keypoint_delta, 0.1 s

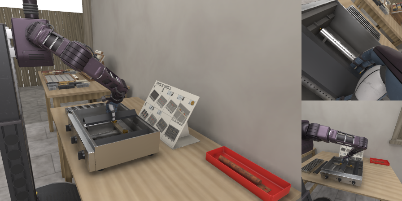R -192 415 998, 0 100 -1, -50 1 86, 53, tips 12 8 105, 17 73 105, 3 73 105, -11 73 102, -23 68 92. Base. Camera 537, 1 31 95, 100 -3 0

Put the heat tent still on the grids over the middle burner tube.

R500504500493500513507500487t501524496i500486499m500491499r500497500l500501500
